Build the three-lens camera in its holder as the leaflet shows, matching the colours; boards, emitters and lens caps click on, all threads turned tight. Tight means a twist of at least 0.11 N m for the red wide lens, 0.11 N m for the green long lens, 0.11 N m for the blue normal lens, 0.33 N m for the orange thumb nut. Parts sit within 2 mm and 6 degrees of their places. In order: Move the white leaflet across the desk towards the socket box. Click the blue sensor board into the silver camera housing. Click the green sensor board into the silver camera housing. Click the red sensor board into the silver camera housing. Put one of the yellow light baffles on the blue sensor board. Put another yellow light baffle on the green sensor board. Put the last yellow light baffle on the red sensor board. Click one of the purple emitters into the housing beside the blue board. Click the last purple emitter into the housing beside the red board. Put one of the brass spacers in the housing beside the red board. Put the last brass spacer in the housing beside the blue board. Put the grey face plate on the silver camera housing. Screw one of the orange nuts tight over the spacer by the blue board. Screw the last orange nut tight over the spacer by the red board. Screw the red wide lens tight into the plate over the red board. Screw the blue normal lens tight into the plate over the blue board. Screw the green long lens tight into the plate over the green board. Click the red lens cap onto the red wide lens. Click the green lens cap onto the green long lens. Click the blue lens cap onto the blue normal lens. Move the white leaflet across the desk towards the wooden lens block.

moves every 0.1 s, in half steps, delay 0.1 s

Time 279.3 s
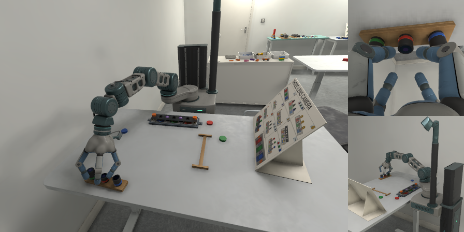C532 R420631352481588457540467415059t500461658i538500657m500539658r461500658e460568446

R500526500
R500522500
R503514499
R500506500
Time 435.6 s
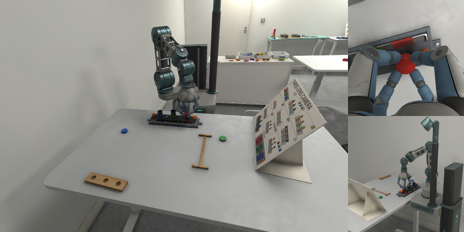C532 R511628457500600500529500404031t500474656i525500656m500524655r475500656e479529512

R500498500t500498500i502500500m500502500r498500500
R500492500t500496500i504500500m500504500r496500500
R500478500t500496499i504500499m500504499r496500499
R504464495t500497500i504500500m500504500r496500500
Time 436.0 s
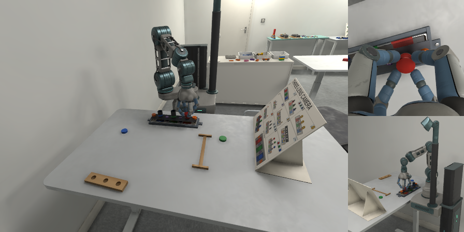C532 R511628457500600500529500404036t500471656i528500656m500527656r472500656e479529512

R523458475500494500500t500497501i504500501m500505501r496500501
R548462453500488500500t500497501i504500501m500505501r496500501
R566482435502482501500t500497501m500504501
R574504427502480501500i503500501m500503501r497500501
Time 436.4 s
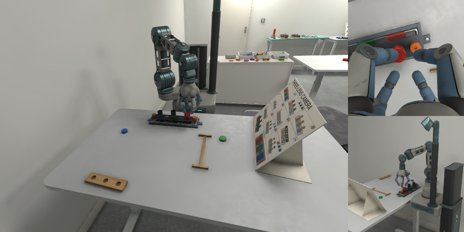C532 R518619450500600500534500406047t500467657i533500657m500532656r467500657e482529505

R577522426500480500500
R576530428498480499500
R576532428498480499500
R574532427498480499500
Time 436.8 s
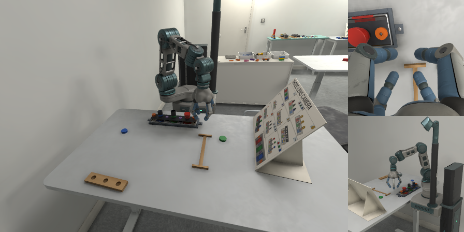C532 R532623437500600501547501411050t500466657i535500658m500534657r465500658e492531490

R571532430498482499500
R566530436498484499500
R555526447496486498500e545530449
R544520458496488498500e536528461
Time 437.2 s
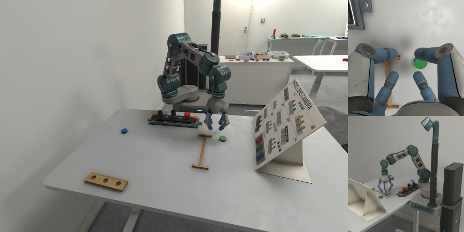C532 R547629422499600501558502419050t500465657i535500658m500534657r465500658e505537473

R529512473498492499500
R518508484498496499500
R508504492
hold
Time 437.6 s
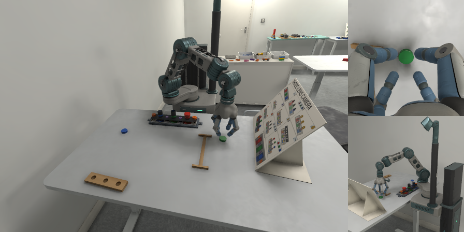C532 R554633415500600501563501422050t500465657i535500658m500534657r465500658e511541467

hold
hold
R498516499
R497532501
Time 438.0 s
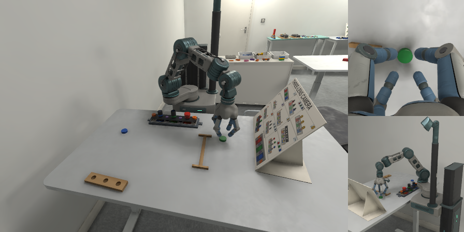C532 R554633415500600500563500422050t500465657i535500658m500534657r465500658e512542467

R497540501
R497540501
R498530499
R498520499
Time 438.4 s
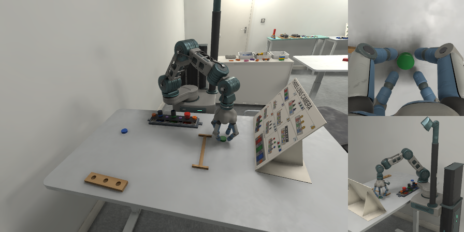C532 R554640415500600500563500422050t500465657i535500658m500534657r465500658e513543465

hold
R500502500
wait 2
Rt500511500i489500500m500489500r511500500
Rt500505498i492500497m500492497r509500497
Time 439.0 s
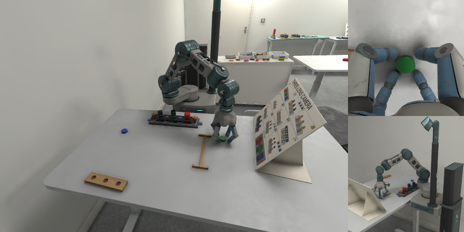C532 R554643415500600500563500422050t500465657i535500658m500534657r465500658e513544464

Rt500511495i482500493m500483493r518500493
Rt500515493i477500489m500477489r523500489
R499490502t500514495i479500491m500480492
R499470502m500482493
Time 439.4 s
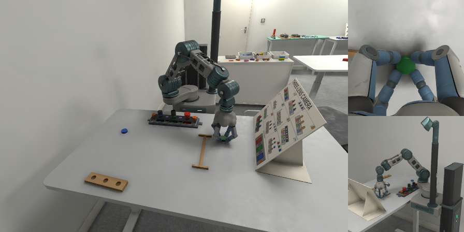C532 R554643415500600500563500422031t500474655i525500655m500525655r475500655e513544464

R485456511500498500500
R460452529m500481491
R437454547500496500500
R423460559500496500500
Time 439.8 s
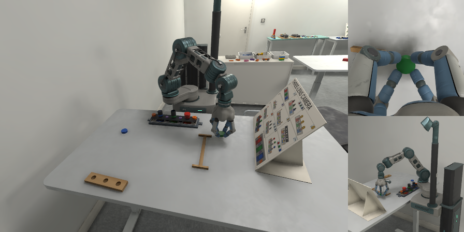C532 R550635418500600500564500423031t500475656i525500656m500525656r475500656e509540469

R417466563502496501500
R415466564502494501500
R414466566502494501500
R414466566502494501500
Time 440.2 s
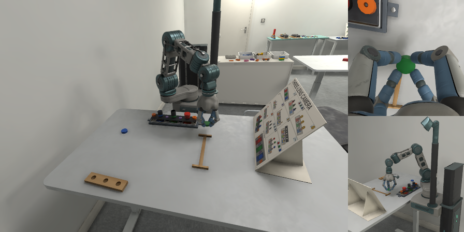C532 R530626432500600499567499426031t500475656i525500656m500525656r475500656e491531490

R414468566
R415468564502496501500
R415466564502494501500
R414468566502494501500
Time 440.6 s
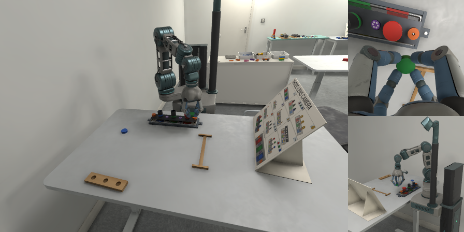C532 R514620444500600499569499428031t500475656i525500656m500525656r475500656e482529504

R415476564501494503500
R418486561
R433502550502496501500
R456524532
